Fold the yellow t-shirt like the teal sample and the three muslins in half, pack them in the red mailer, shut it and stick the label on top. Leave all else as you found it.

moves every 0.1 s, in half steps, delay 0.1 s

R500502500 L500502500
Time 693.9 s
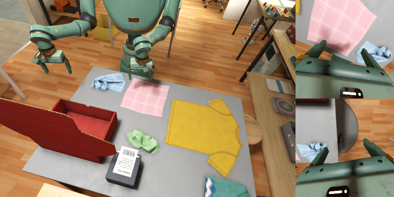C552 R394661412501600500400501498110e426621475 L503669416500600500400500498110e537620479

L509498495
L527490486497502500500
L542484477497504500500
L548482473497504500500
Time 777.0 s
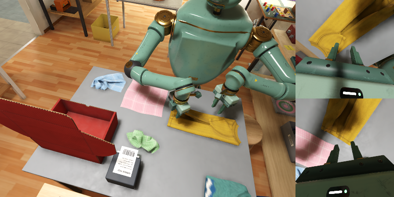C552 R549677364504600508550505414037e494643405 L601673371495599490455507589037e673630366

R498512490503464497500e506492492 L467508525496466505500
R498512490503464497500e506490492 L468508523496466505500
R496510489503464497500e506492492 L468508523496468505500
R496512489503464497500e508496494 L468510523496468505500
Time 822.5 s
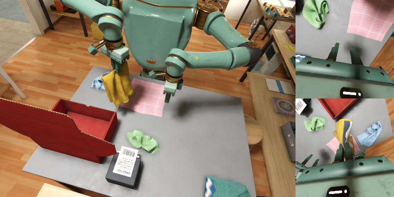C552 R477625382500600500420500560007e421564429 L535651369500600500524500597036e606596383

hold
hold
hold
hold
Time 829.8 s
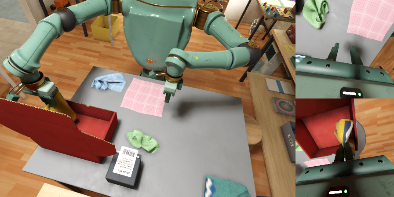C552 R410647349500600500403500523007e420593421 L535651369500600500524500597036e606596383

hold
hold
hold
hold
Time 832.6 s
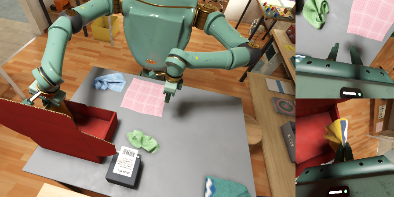C552 R406648350457590510413456521007e428592416 L535651369500600500524500597036e606596383

R542510490502500507500
R544512490501500508500
R535512492502500507500
R528512494502500504500
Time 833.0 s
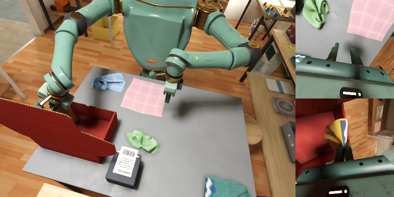C552 R414650348453587511415452520007e435594413 L535651369500600500524500597036e606596383

R528512494502500504500
R528512494
R528514494
R527516496
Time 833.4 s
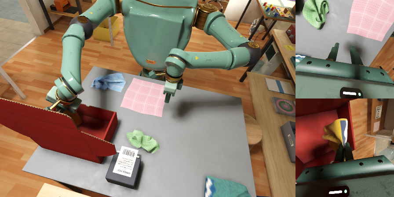C552 R420653346451587512416450520007e440596411 L535651369500600500524500597036e606596383

R528516494
R529516493499498502500
R532518493497498500500
R531520494
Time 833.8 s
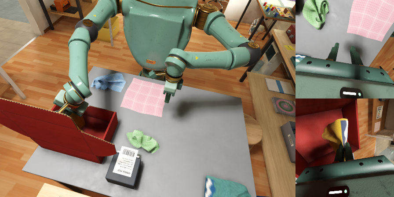C552 R426656345451587511416450520007e445598410 L535651369500600500524500597036e606596383

R531520494497500500500
R529522493496498499500
R531526494495498496500
R531528494497498495500
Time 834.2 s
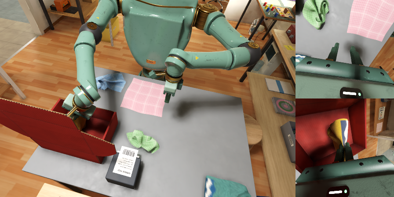C552 R433661343452588508415452520007e448601409 L535651369500600500524500597036e606596383

R532528493498498493500
R530528491495498491500
R529530493493500486500
R528532494491498485500
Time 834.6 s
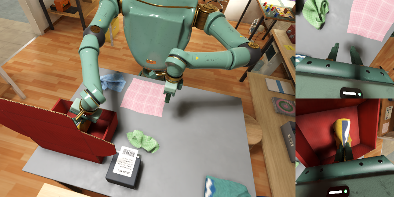C552 R440667342459591505411459521007e451604409 L535651369500600500524500597036e606596383

R528532494491498485500
R526532493491498485500e487498503
R526534493491498485500e487498503
R525534495491498485500
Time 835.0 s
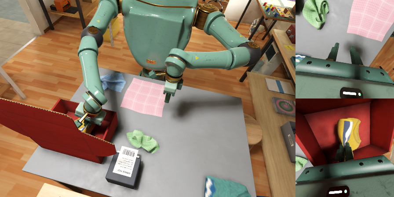C552 R446674340469595498407470522007e448605410 L535651369500600500524500597036e606596383

R524534496493498484500
R522530495493500484500
R521528494493500486500
R521528494495500488500
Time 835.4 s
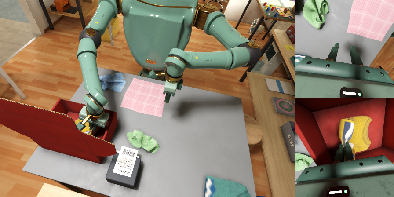C552 R451680339479598493404481523007e446608411 L535651369500600500524500597036e606596383

R521528497493500486500
R522528495493500486500
R519526495493498486500
R514518496
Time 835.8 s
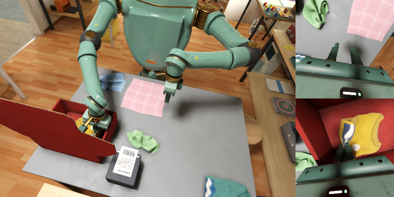C552 R455686338489599489403491523006e445611411 L535651369500600500524500597036e606596383

hold
hold
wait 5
R501500498
hold
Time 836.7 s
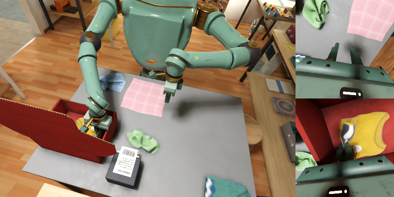C552 R456687338490599488403493523006e445612412 L535651369500600500524500597036e606596383

hold
hold
R504506501499500494500
R510508500498500490500
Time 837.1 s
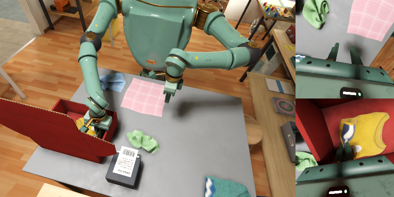C552 R456686338490599488403493523006e445612412 L535651369500600500524500597036e606596383

R511510499496500489500
R511510499496500489500
R508510499496500489500
R510508498498500490504
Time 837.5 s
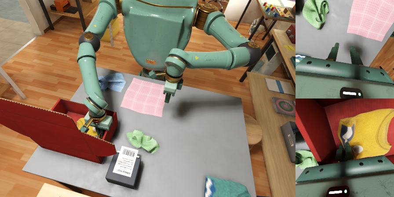C552 R458688337498599486403501523006e442613413 L535651369500600500524500597036e606596383

R508504499499500492500
R506502499498500493509
R503502500499500494500
R502502501498500496500
